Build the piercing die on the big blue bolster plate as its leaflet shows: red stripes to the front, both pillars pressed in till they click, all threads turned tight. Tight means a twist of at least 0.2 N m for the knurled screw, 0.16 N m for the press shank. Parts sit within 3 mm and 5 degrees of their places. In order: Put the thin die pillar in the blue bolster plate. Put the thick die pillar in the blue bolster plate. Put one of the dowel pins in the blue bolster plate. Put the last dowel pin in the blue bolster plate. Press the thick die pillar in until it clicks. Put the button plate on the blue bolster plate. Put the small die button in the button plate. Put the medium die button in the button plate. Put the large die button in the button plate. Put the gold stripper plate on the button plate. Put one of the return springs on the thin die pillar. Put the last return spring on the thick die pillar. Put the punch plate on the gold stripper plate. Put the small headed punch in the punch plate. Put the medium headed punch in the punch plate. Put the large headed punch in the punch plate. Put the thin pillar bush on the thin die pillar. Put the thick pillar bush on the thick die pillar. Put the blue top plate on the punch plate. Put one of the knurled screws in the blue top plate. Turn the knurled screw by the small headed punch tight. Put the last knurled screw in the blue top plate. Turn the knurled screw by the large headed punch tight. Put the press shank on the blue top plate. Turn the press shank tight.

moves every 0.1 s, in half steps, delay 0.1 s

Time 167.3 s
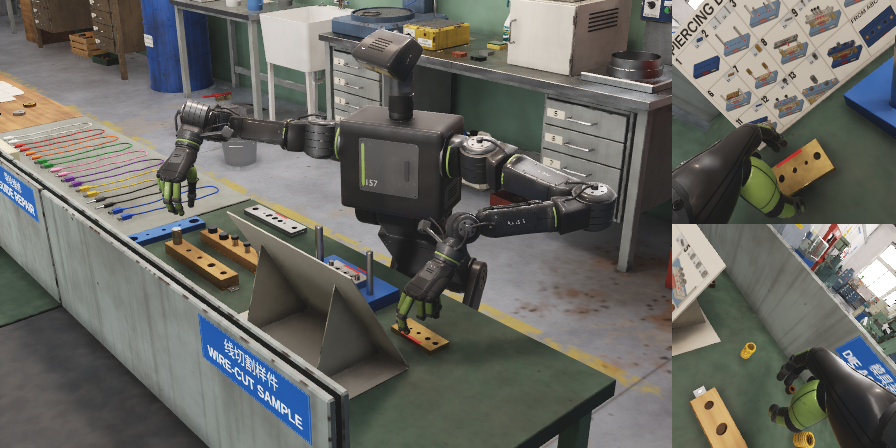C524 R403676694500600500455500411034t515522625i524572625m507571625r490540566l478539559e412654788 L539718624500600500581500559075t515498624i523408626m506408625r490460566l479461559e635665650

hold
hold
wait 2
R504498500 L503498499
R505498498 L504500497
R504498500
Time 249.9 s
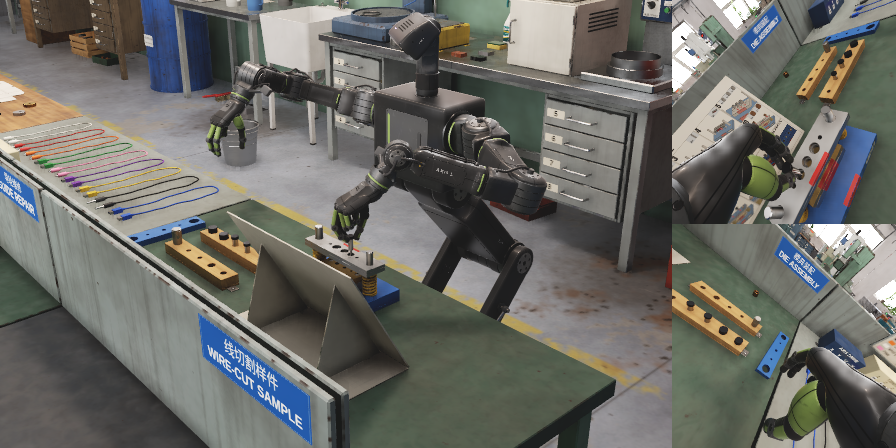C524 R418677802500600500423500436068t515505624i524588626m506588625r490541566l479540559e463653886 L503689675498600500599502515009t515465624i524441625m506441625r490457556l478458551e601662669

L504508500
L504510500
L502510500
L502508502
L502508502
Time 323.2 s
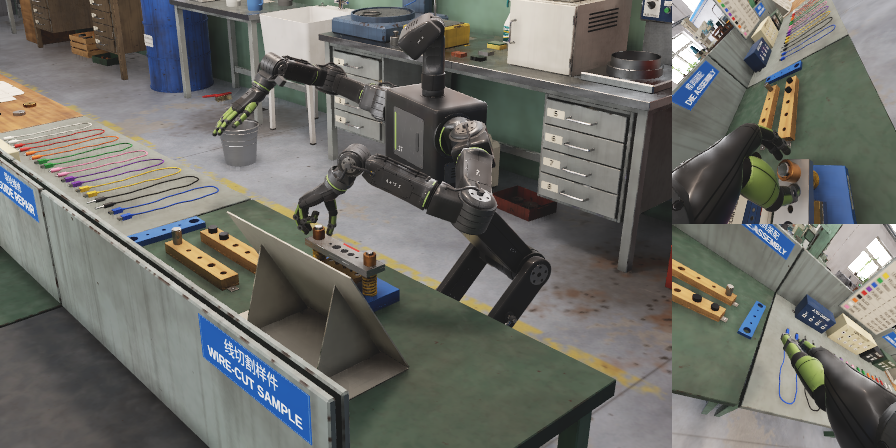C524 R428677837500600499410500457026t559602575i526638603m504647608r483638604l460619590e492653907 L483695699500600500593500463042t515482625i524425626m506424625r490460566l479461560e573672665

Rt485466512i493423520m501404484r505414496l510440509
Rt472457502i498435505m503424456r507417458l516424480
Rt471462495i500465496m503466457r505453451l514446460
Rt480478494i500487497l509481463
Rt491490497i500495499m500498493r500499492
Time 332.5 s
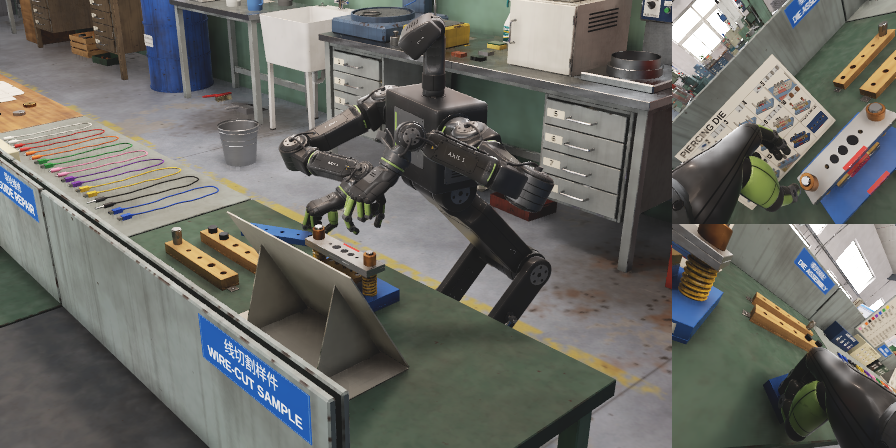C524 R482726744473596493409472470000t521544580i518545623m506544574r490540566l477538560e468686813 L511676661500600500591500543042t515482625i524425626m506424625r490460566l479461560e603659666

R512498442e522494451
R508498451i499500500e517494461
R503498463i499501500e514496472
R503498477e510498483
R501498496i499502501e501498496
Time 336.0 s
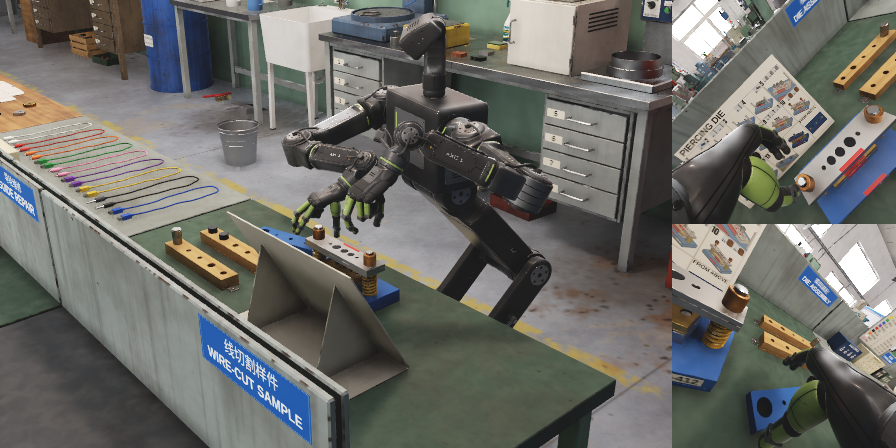C524 R481714734476597490410474465090t515495625i524599626m506601625r490540566l479539560e467678809 L510677666499600501589500546054t515487625i524418626m506419626r490460566l479461560e601660665

R438504549498470484500t500504500i500496500m500495500 L464510592504484501500
R432504551498468482500t500503500i500498500m500496500 L463510598504482503500
R432504551500468484500t500501500i499500500m500498500e476484626 L465514598504482503500
R434504549500468484500t500512501i499493500m500493500r500500498l500500498e488480619 L465514598504480503500
R434504547500468484500t500504500i500499500m500497500r500499500l500500499e498480605 L465512598504480503500
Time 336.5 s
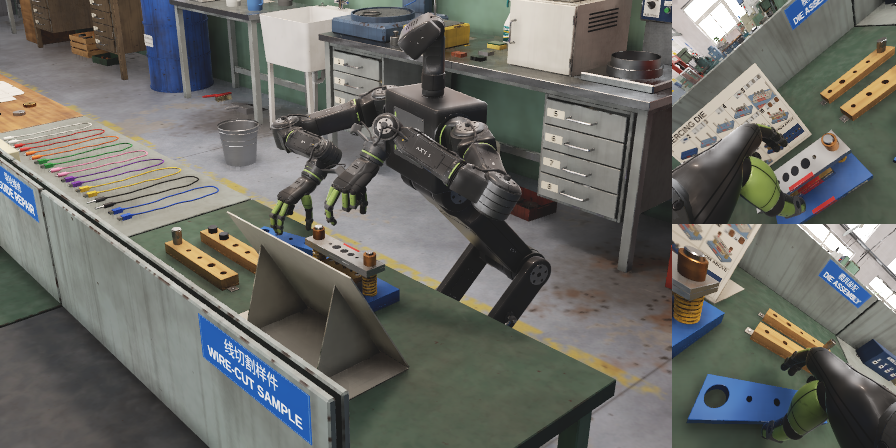C524 R463716747495599486421487440075t515502625i523592626m506592625r490540565l479539559e459675843 L499681692496600505580500560076t515499625i524408626m506408625r490460566l479461560e580663663

R432504547502468484500t500514500i500494500m500493499r500500498l500500498 L465512598504482503500e393498514
R434502547502470484500t500495499i501503499m500503500r500500501l500500501 L463516598504482503500e398476520
R441502542500474486500 L464524596504482503500e404462525
R450502535501476490500i500504500e505490526 L466532593504482503500e409460532
R465500525501482494500e503492520 L469546585505482505500e414466536
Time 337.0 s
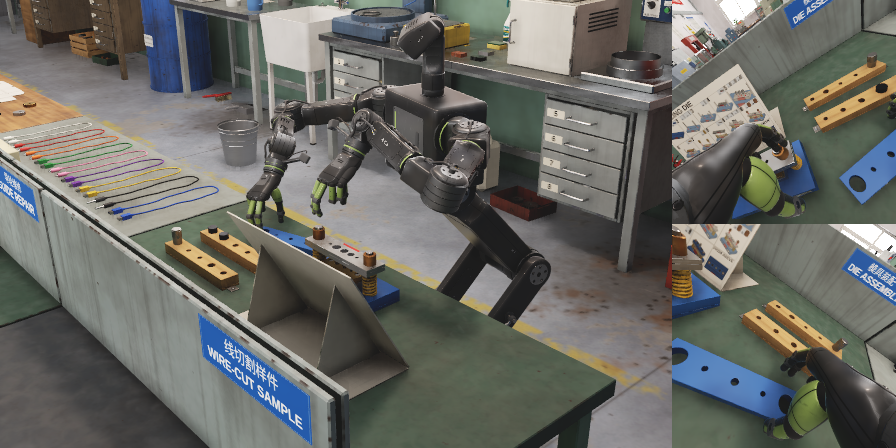C524 R446718759512599488439498421075t515502624i524592625m506592625r490540566l478539559e461670861 L489687718491599508568500573076t515499625i524408626m506408625r490460566l479461560e552657670

R480500517501490496500l501500500 L474562574504484503500e425470540
R491498509502496498500 L480576559504486503500e437490539
L486586544503488504500e448526533
R502498500500500500500 L494584529503490504500
L498572514502492502500
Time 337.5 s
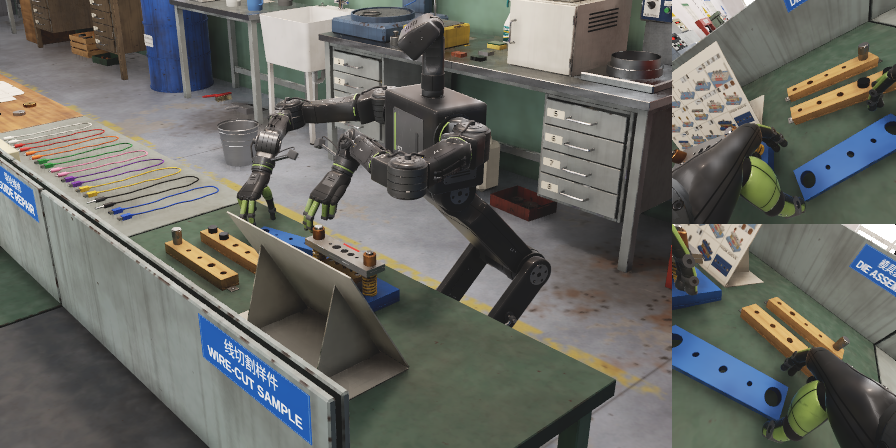C524 R443718761515598490443500418076t515501624i523593626m506592625r490540566l479539559e461669863 L483709733487599509558500581076t515499625i524408626m506408625r490460566l479461560e536659679

L501552506502496502500
L503534504500498502500
L502516502
hold
hold
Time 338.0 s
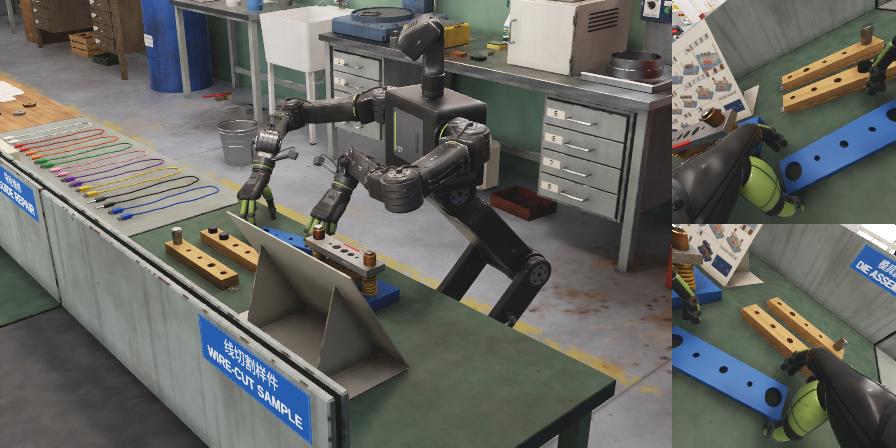C524 R443718761515598490443500418076t515501624i523593626m506592625r490540566l479539559e461669863 L483717734486599509556500583076t515499625i524408626m506408625r490460566l479461560e534664681

hold
hold
hold
R504498497 L504498497
hold
hold
L502498500
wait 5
R500510502500498500500 L502508498502504500500
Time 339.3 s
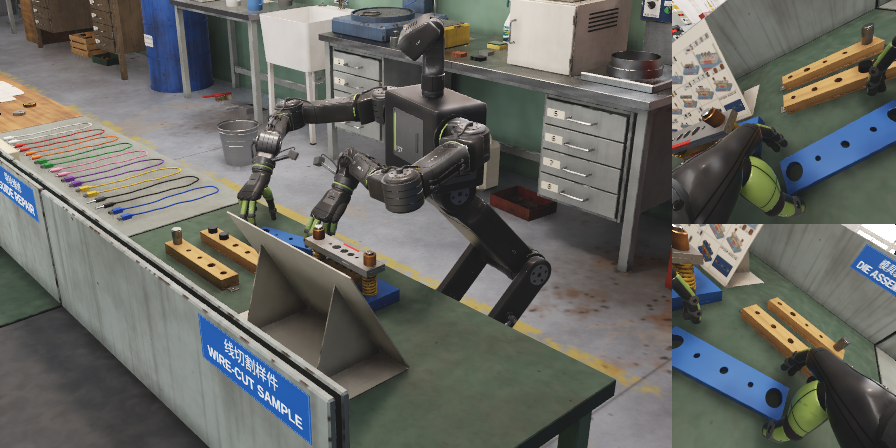C524 R444718761515598490443500418076t515501624i523593626m506592625r490540566l479539559e461669862 L483717734486599509556500583076t515499625i524408626m506408625r490460566l479461560e535664680

R498522502 L500518498502506500500
R498528502 L500524498
R500528502 L500524500500502502500e504508497
R502524502 L502520500500502502500
R502514500 L502512500
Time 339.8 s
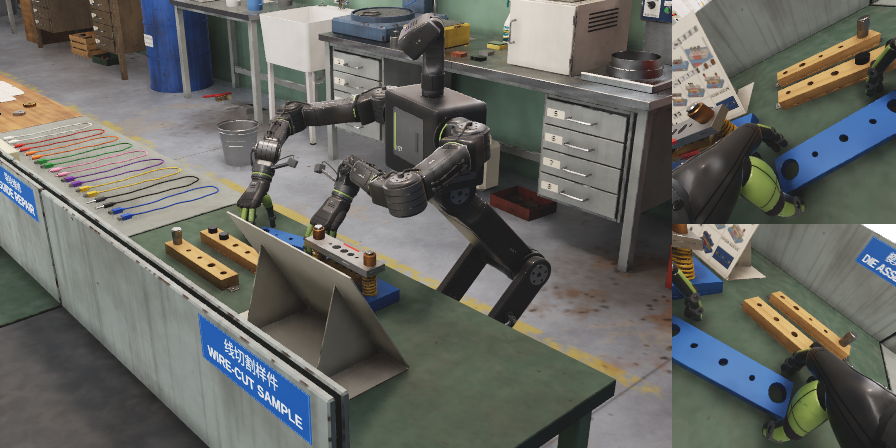C524 R443725761515598490444500417076t515501624i523593626m506592625r490540566l479539559e461672863 L483723734486598511559500581076t515499625i524408626m506408625r490460566l479461560e536667679

R502506500 L504506499
hold
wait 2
Rt500505500i500496500m500495500 Lt500496500i500504500m500505500
hold
Rt500505500i500496500m500495500 Lt500496500i500504500m500505500
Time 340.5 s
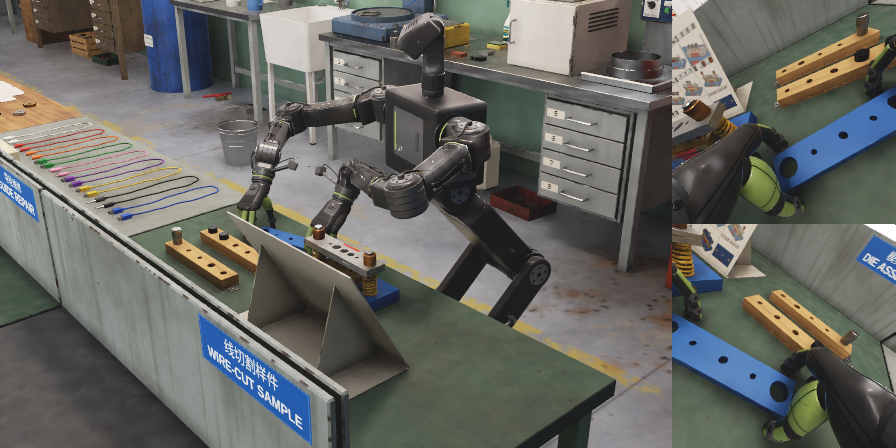C524 R443726761514598490444499417072t515504624i523590626m506590625r490540566l479539559e461673862 L483724733486598511559500580072t515497625i524410626m506410625r490460566l479461560e537668679

Rt500505500i500496500m500495501 Lt500496500i500504500m500505500
Rt500505500i500496500m500495501 Lt500496500i500504500m500505500
Rt500505500i500496500m500495500 Lt500496500i500504500m500505500
Rt500504500i500496500m500495500 Lt500496500i500504500m500505500
Rt500504500i500496500m500495500 Lt500496500i500504500m500505500
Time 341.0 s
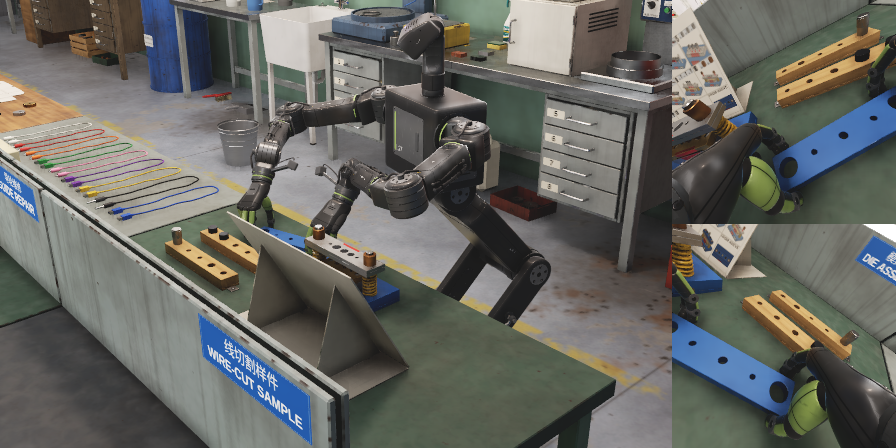C524 R443726761514598490444499417059t515511624i523584626m506585625r490540566l479539559e461673862 L483724733486598511559500580059t515491625i524416626m506417625r490460566l479461560e537668679

Rt500499500i500495500m500495500 Lt500496500i500505500m500505500
Ri500495500m500495500 Lt500496500i500505500m501500500
Ri500495500m500495500 Lt500499500i500501500m500501500
Ri500501500m500495500 Lt501485498i499507499m500508498r500500498l500500499
Ri500501500 Lt502470494i498514498m499515496r500500497l501500497
Rt501515499i500493499m500494499r500500499l500500499 Lt503460489i498520496m499520494r500500497
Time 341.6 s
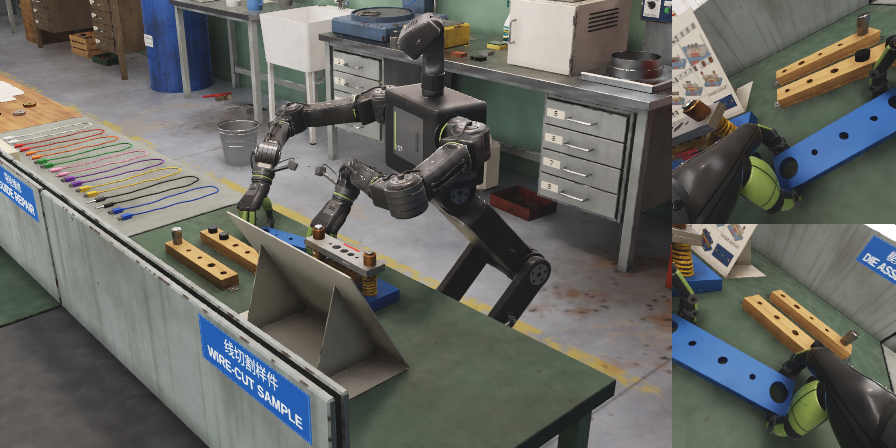C524 R443726761514598490444499417055t515510624i523580626m507579625r490540566l479539559e461673862 L483724733486598511559500580051t515487624i524420625m506420625r490460565l479461559e537668679

Rt502530495i499484498m499487497r500500497l500500497 Lr500500497l501499497
Rt503541489i498479495m499481494 Lt504460488i498522496m500522494r500500497l501500497
Rt503539489r500500497l501501497 Lr500500497l500500498
Rt503540488i498477495m499479494r500500497 Lr500500497l500500498
R502500502l501501498
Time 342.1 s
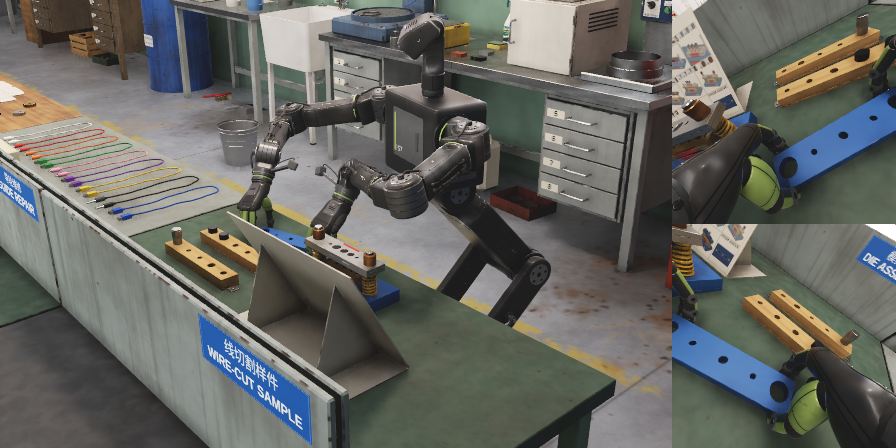C524 R443726761515598490444500417050t515514624i523578625m506578625r490540562l479540556e461673862 L483724733486598511559500580050t515485624i523421625m507421625r490460560l479461555e537668679

Rr500500497l500500498 Lt503460488r500499497l500499498
hold
R502494502r500501497l500500498 L502492500
R504482501 L500480500500502500500r500499499l500499499
R506462503500504502500 L499460496500506500500
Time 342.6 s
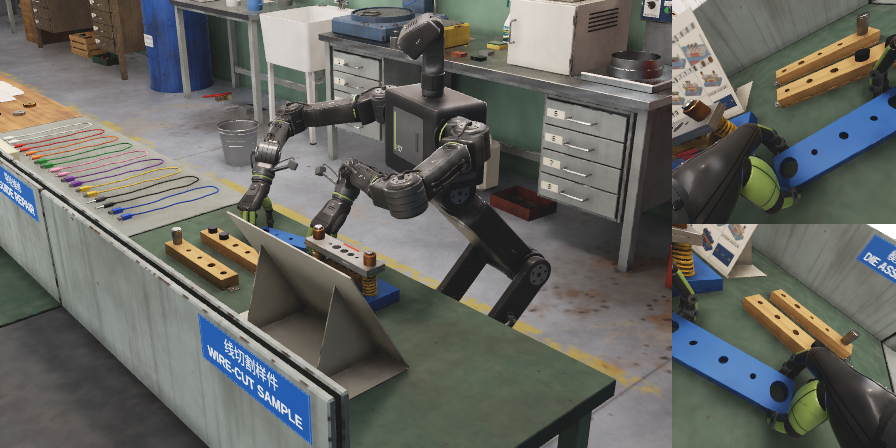C524 R443726761515598491444501417049t515514624i523578625m506578625r490541558l479540553e461672863 L483724733487599511560499580050t515486625i523421626m507421625r490459557l478460552e537667679

R508440503498510502500r500501499l500501499 L499442492500510502500
R517428506500514500500 L503426490500514502500m499521493r499499499l500499499
R521418509500516500500 L503420490500516502500e524450481
R522414511500518502500r499501499l500501499e498482502 L500418488500518502500e528452482
R524416513500518500500e496462503 L500420488500520500500e532460480
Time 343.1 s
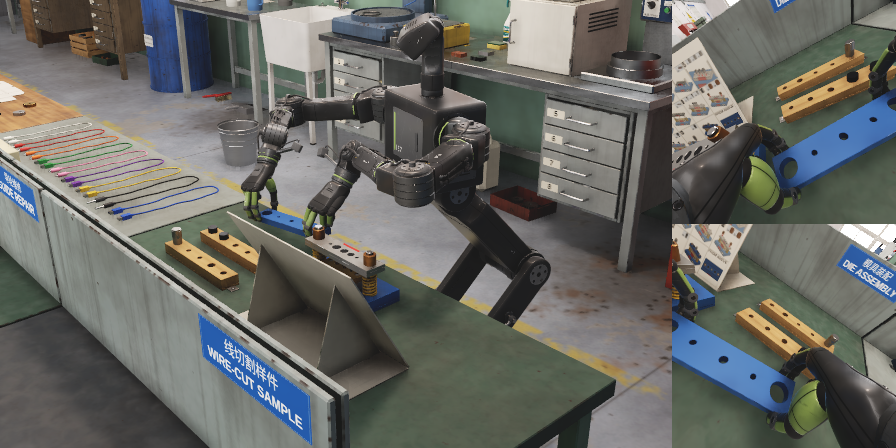C524 R446710763513598488435500424049t515513624i523578625m506578625r490542557l478541552e461667865 L483708731487598512569500573050t515486625i523421626m506421625r490458556l478458551e541659676

R524422513500518500500e497450504 L501422490502520500500e532458486
R524420513500520500500e496454501 L499422492502518502500
R526424513500518500500 L501422494500518502500
R524424513500516500500 L499424494500518500500
R522434511502516500500 L497434494500516500500
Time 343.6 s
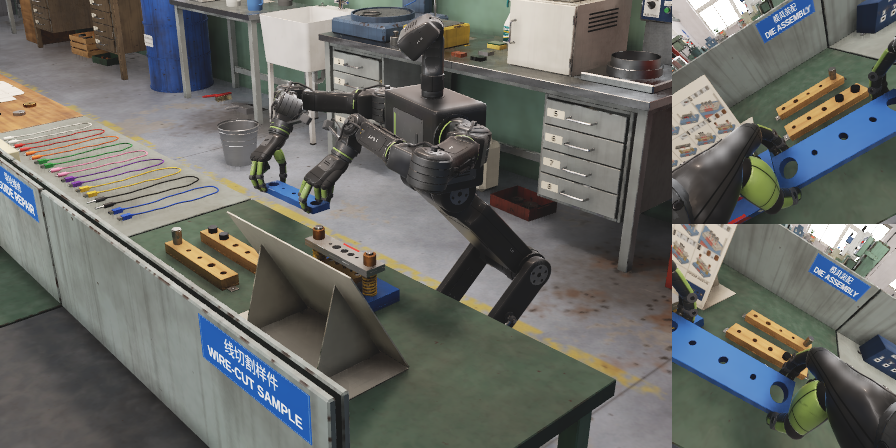C524 R453689767511598486421500439049t515513624i523578625m506578625r490542556l478542551e461655865 L482687728490598515581499558050t515486625i523421626m506421625r490458556l478458551e550647671

R517444510502512500500 L497446496500514500500
R515456506500508500500 L500456498500510500500
R511468505500506500500 L502466500500506502500
R508478503500504500500 L502478500500504502500
hold
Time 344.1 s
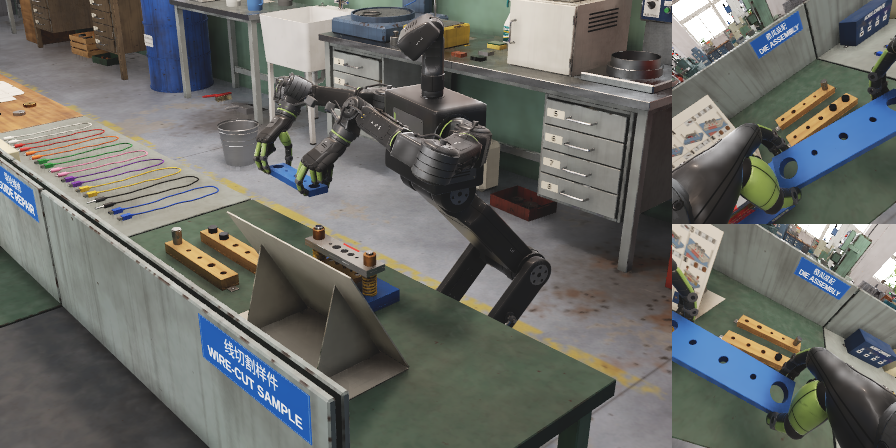C524 R455679769510599486416500446049t515513624i523578625m506578625r490542556l478542551e461650864 L481678727491598515586500551050t515486625i523421626m506421625r490458556l478458551e553644671

L502492502
R502492502
R502492502
B501503502
B503513508
B506526517
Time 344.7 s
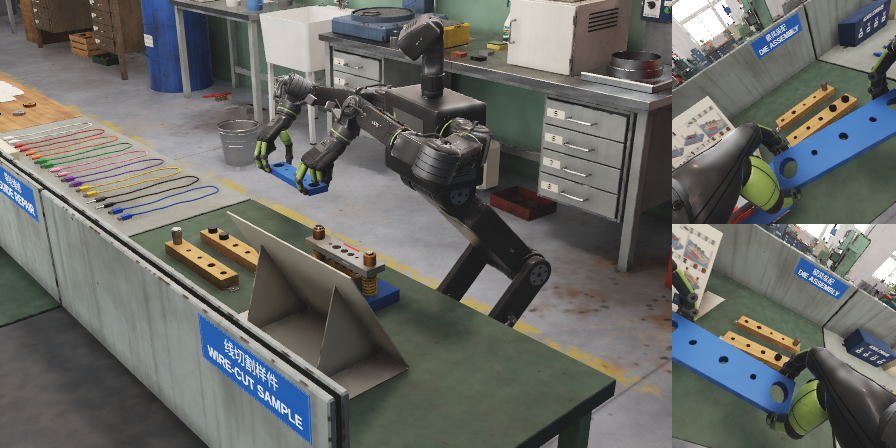C524 R455679768510598486416500445049t515513624i523578625m506578625r490542556l478542551e461650863 L482677727491598515586500551050t515486625i523421626m506421625r490458556l478458551e553644670

B510538526
B512548532
B513555536
B513557537
B513556537
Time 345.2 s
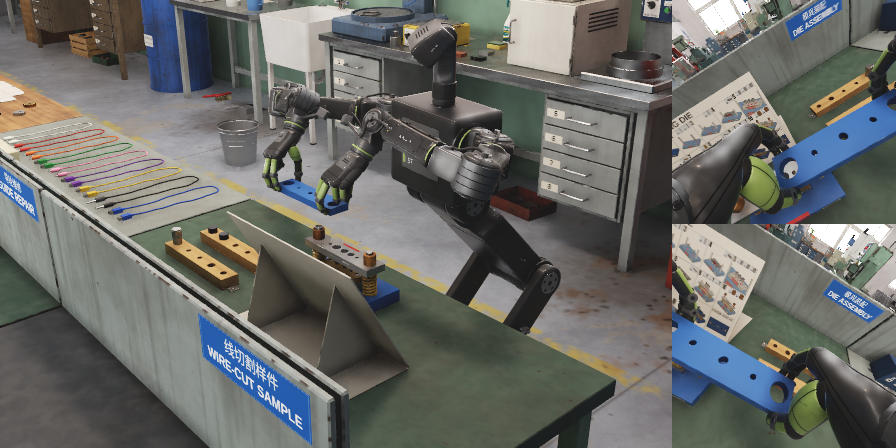C524 R467679725511599488424501435049t515513624i523578625m506578625r490542556l478542551e460650820 L498678687489598515579499562050t515486625i523421626m506421625r490458556l478458551e577644641

B512551534
B510542528
B508531521
B505518512
hold
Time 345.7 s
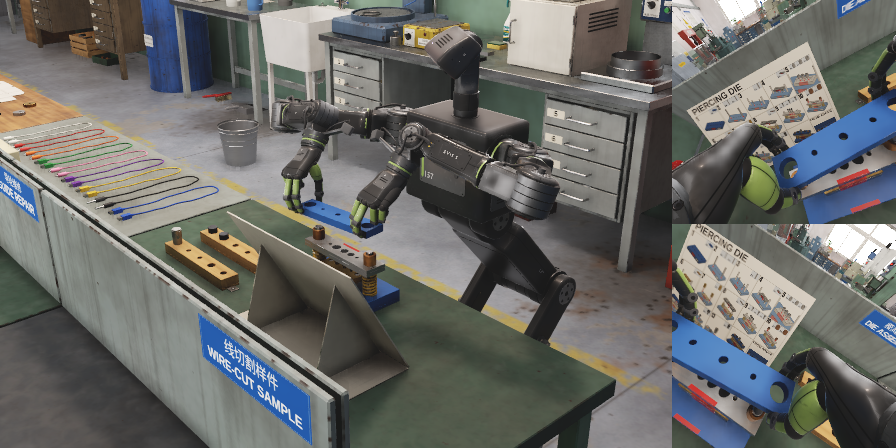C524 R480679695512599489430500428049t515513624i523578625m506578625r490542556l478542551e463650792 L514678661488598514573499569050t515486625i523421626m506421625r490458556l478458551e594644624

hold
hold
hold
hold
hold
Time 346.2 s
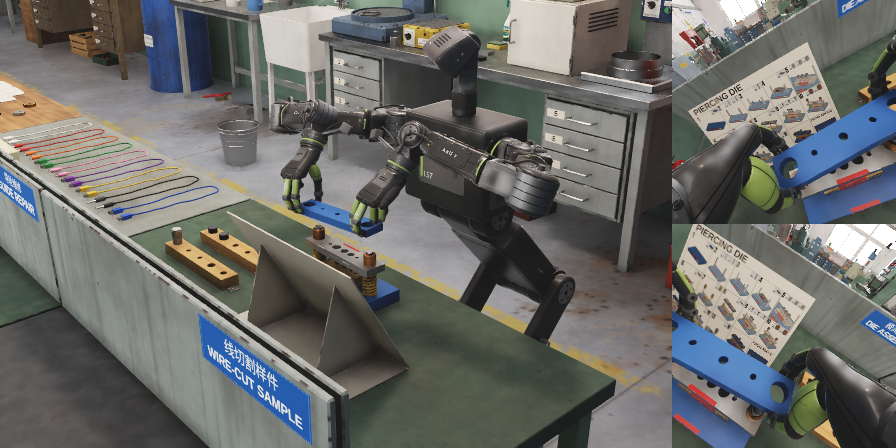C524 R479679696513599488430500428049t515513624i523578625m506578625r490542556l478542551e463650790 L513678662488598513573500569050t515486625i523421626m506421625r490458556l478458551e596644622

hold
hold
hold
R503496506500502500500 L502496502500504500500
R507502507500506500500 L500502498500506500500
